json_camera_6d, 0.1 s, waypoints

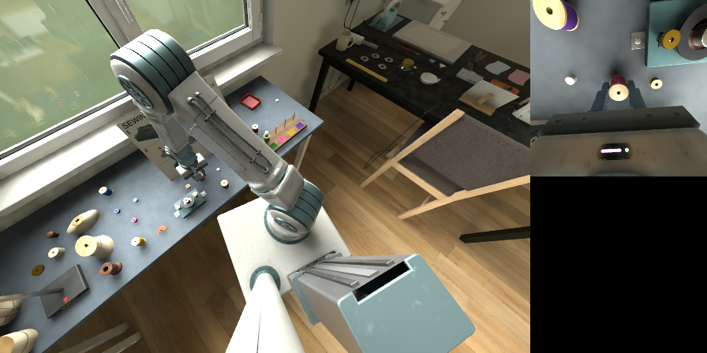R -299 -1 812, -1 42 91, -74 60 -29, 31. Base. Camera 764, 0 -43 -91
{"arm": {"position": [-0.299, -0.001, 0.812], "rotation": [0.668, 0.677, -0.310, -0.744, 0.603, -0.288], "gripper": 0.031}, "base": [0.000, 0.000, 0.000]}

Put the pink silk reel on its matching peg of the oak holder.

{"arm": {"position": [-0.283, -0.018, 0.802], "rotation": [0.667, 0.677, -0.310, -0.745, 0.603, -0.287], "gripper": 0.019}, "base": [0.000, 0.000, 0.001]}
